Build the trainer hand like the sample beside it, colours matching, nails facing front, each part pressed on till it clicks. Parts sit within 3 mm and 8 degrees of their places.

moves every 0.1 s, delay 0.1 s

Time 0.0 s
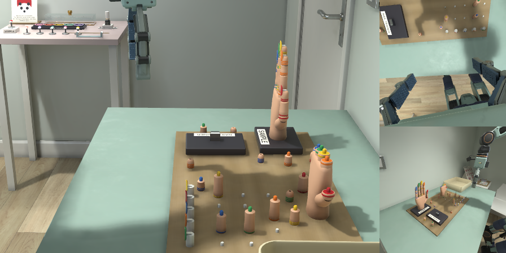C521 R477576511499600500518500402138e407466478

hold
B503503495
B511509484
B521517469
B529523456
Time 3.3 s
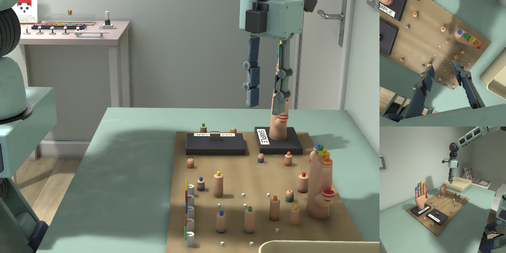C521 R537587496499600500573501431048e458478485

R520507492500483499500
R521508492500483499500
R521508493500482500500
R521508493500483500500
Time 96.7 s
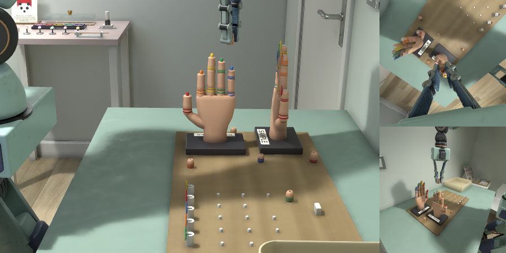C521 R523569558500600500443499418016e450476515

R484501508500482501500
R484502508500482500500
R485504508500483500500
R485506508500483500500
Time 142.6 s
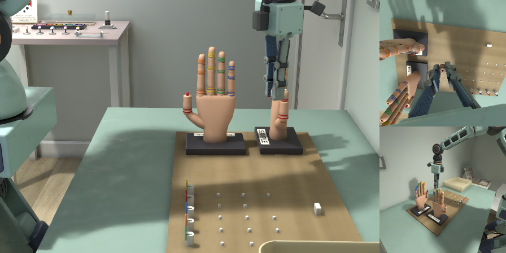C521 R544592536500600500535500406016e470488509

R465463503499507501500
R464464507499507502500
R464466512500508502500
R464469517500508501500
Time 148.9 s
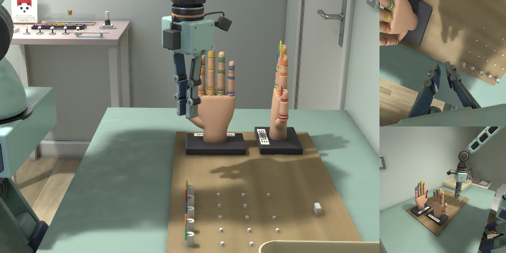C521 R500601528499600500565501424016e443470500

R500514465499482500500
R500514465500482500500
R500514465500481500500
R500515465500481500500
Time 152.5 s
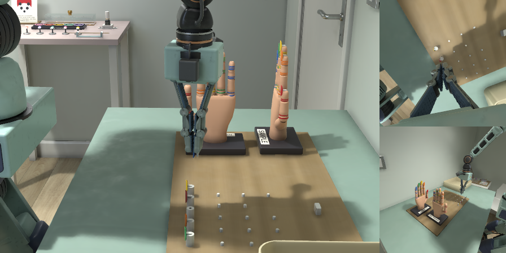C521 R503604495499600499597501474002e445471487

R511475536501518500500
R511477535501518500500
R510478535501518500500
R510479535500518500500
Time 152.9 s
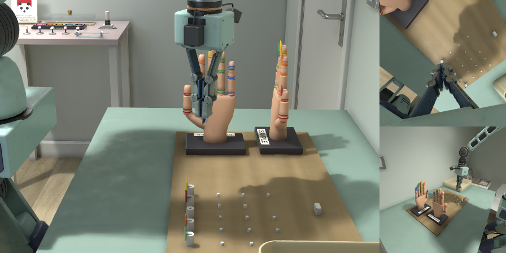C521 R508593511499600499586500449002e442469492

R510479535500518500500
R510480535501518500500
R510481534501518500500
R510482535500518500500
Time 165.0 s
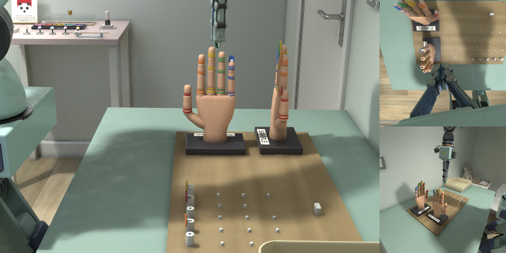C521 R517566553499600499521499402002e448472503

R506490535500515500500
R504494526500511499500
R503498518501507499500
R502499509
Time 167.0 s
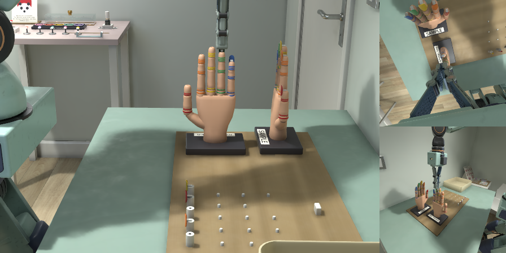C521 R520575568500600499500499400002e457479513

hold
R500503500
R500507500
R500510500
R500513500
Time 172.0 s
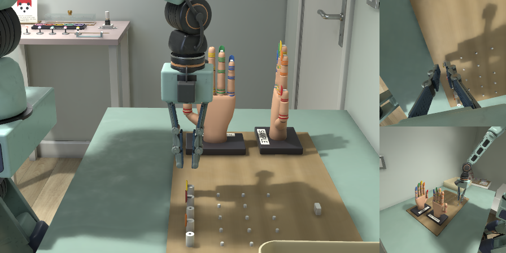C521 R500619506499600500600501495017e457476485

hold
R500500500
hold
R500501500
R500510500
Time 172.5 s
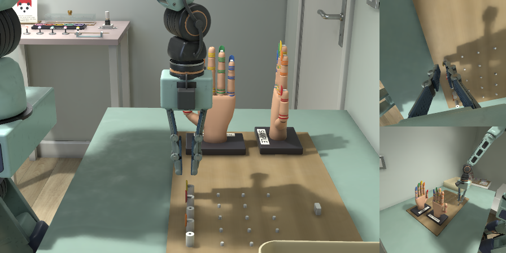C521 R500622504499600500600501499017e458477484

R500517500499500500500
R500516500
R500510500500500500483
R500505500
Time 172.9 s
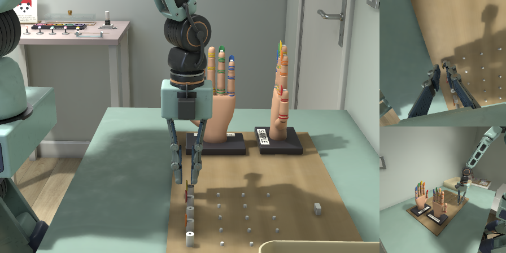C521 R500627504499600499600501499017e463480485

hold
R500500500
hold
hold
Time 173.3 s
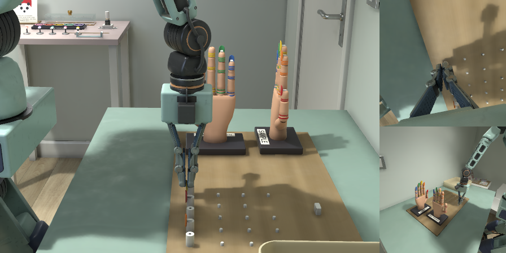C521 R500629504499600500600501499003e464481485

hold
hold
R500493500
R500484501
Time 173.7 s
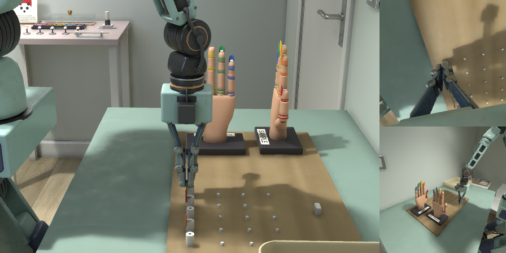C521 R500629504499600500600501499002e464481485

R501474504500503500500
R502467510500507500500
R503464517500512500500
R504465523500516500500
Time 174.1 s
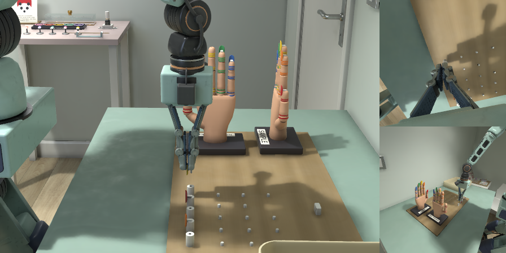C521 R500618506500600500600500494002e455476485

R505468526500517501500
R506470526500517501500
R506472525500518500500
R506474525501518500500
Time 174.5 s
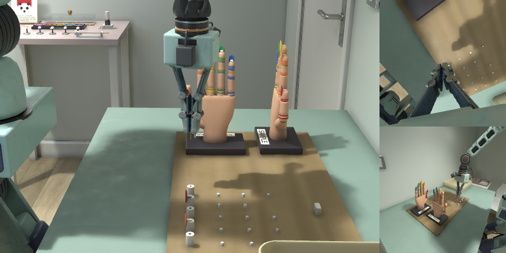C521 R502605515499600499596501472002e447471491

R506475525501518500500
R506476525500518500500
R505476526500517500500
R505477526500517500500
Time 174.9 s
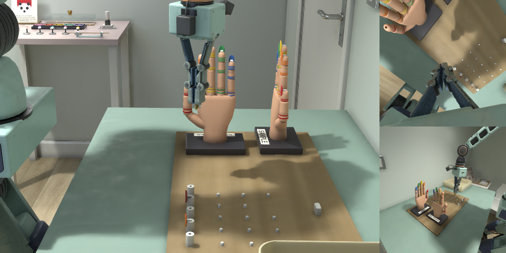C521 R505593526499600499585500447002e443470495

R505477526501518500500
R505478526501518500500
R506479525500518500500
R506479525500517500500
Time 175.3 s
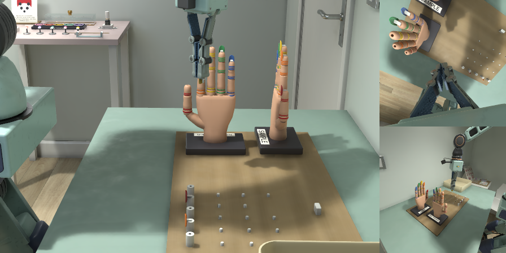C521 R507582539500600500565500424002e442470498

R506479525500518500500
R505479525500518500500
R505479526500518500500
R506480526501518500500
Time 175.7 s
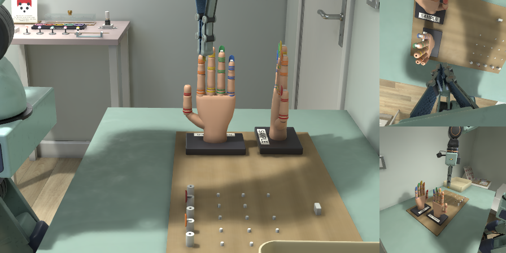C521 R510572550500600499542499409002e444471502

R506481525501517500500
R505482525500517500500
R505485523500516500500
R504487519500513500500
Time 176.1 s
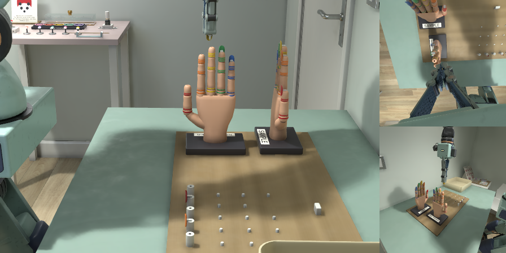C521 R512565560499600499520499402002e448473506

R503491514500510500500
R502495510500507500500
R501499505
R501500501501501499500
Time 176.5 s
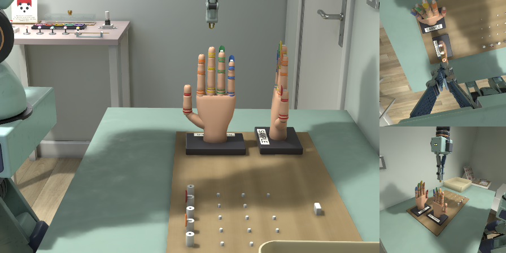C521 R514560568499600499501499400002e450475510

hold
R500500499500500500500
hold
hold
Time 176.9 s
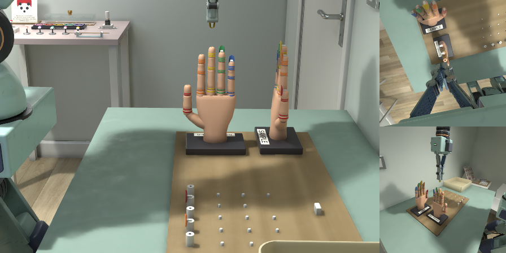C521 R514560568500600499500499400002e450475510

R499510500
R499519500
R501521501
R501517500
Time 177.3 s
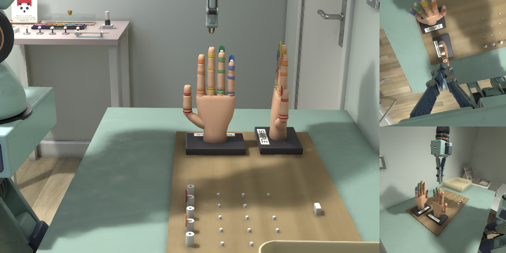C521 R514564568499600499500499400002e451475511

R500513500
R499510500
R500507500
R500505500
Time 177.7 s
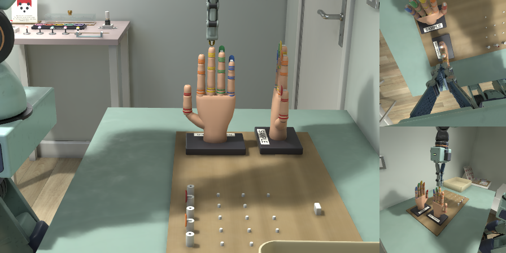C521 R514570568499600499500499400002e452476511

R500504500
R500503500
R500502500
hold
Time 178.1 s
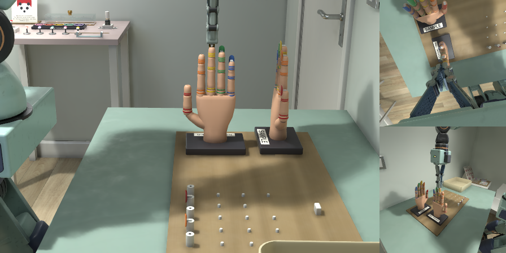C521 R514572568499600499500499400002e453476511

hold
R500503500
R500507500
R500510500
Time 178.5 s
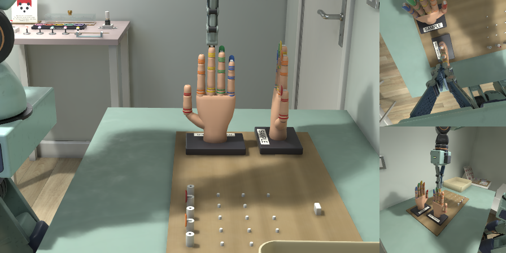C521 R514573568500600499500499400002e453477511

R500513500
R500514500
R500513500
R500509499
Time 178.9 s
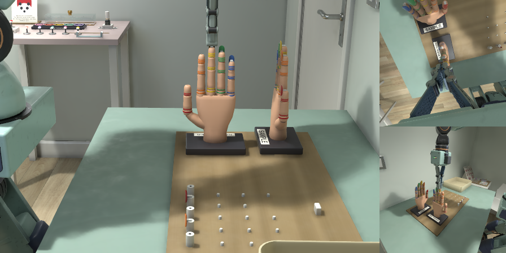C521 R514573568500600499500499400002e453477512

R500504499
R500501499
R500498500
hold
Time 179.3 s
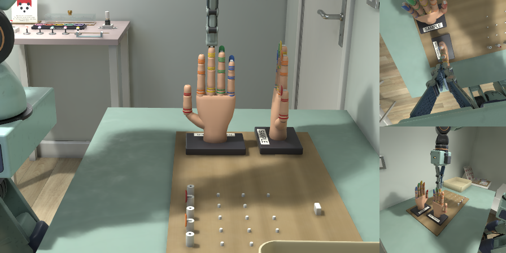C521 R514573568500600499500499400002e453477511

hold
hold
R500499500500500500510
R500499500500500500508
hold
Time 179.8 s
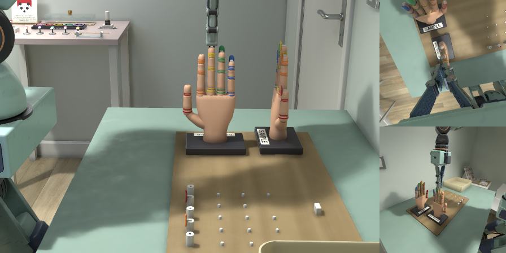C521 R514573568499600499500499400008e453477511

hold
R500500500
R500493500
R500486499
R499485493500497501500
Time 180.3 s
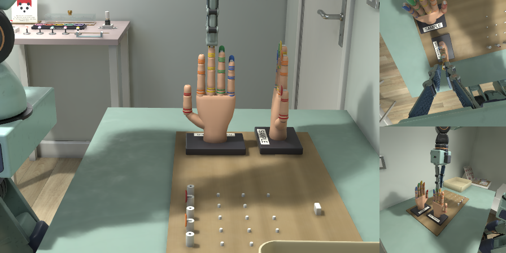C521 R514572568499600499500499400014e453476511

R498489486500494501503
R497497477500490500500
R496505469500486500500
R495512464500483500500
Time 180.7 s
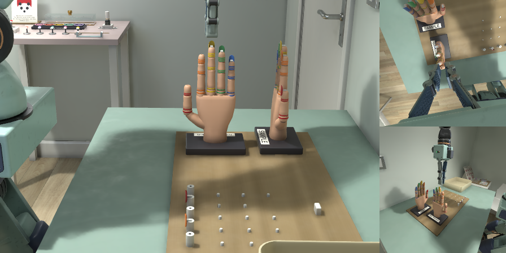C521 R513567562499600499509499400014e449474508

R495516462500482500503
R495518461500482500503
R495520460500482500500
R495521460499482500500
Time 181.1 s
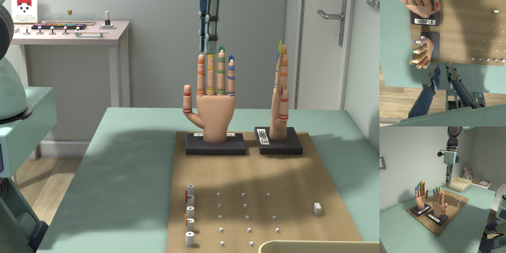C521 R511573546499600500534500406017e444470501

R494522461499482500500
R494522461499482500500
R495522460500482500500
R495523460500481500500
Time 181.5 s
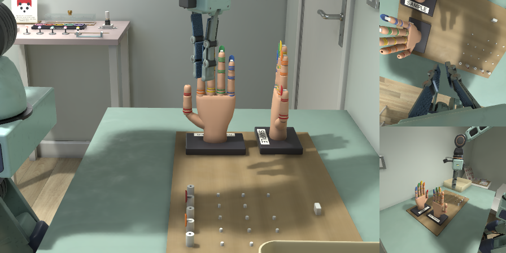C521 R508583529499600499558500419017e440469496

R495524461499482500500
R494525460499482500500
R494524461500482500500
R494524460500482500500
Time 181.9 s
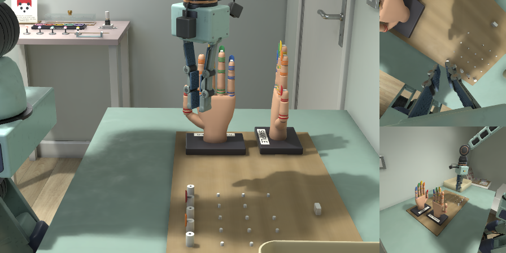C521 R506593511499600500579500438017e440469491

R494525460499482500500
R495526460499482500500e511505481
R495526461500482500500
R495527460500482500500
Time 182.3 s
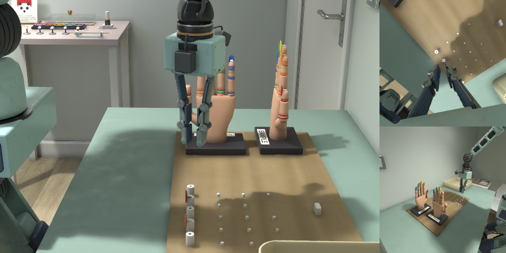C521 R503605494499600500592501462017e444470485

R494527461499482500500
R495525465499483500500
R496521470500486499500
R497517477500490499500
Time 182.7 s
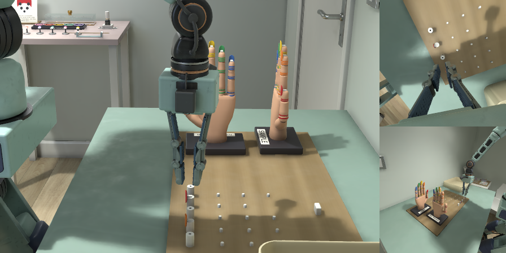C521 R500616478499600500599501488017e450475475

R498513485499493500500
R499507493
hold
hold
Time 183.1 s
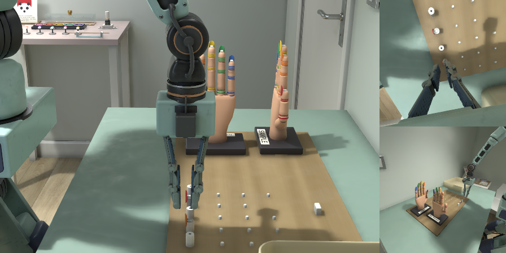C521 R499622470499600500600501499017e453477470

hold
R500510500
R500519500
R500517501
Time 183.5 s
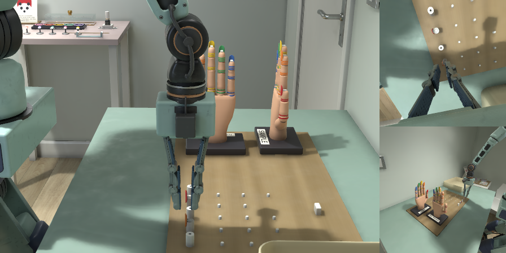C521 R499623470499600500600501499017e454478469

R500509501500500500483
R500504500
R500503499
hold
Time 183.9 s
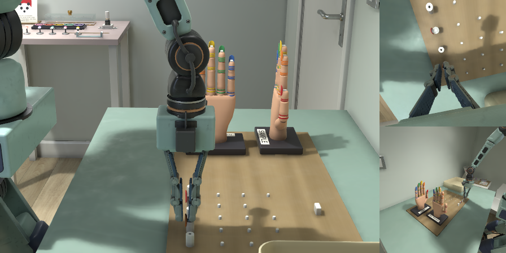C521 R499629471499600500600501499003e459481469

hold
R500493500
R500484501
R500473505500502500500
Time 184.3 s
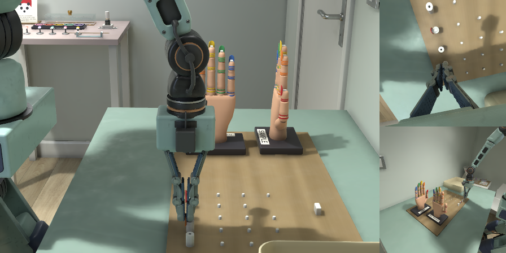C521 R499628471499600500600501499002e458480469

R500465510500505500500
R501461520500509500500
R502460530500513500500
R503462537501516500500
